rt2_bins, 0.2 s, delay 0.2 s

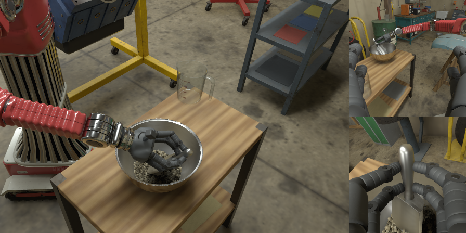R 609 -679 154, 91 -4 -42, -18 -93 -31, 13, tips 18 -15 144, 18 14 145, -18 13 144, -18 -12 144. L 499 43 416, -26 -96 -7, -97 26 0, 126, tips 18 74 147, 18 -74 147, -18 -74 147, -18 74 147. Camera 513 -1221 828, 10 72 -69, 100 -8 6

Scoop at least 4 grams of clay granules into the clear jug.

0 120 134 127 135 136 130 255 128 128 128 128 128 128 128 128 127 128 127 129 128 128 128 128 128 128 0 128 128 128 128 128 128 128 128 128 128 128 128
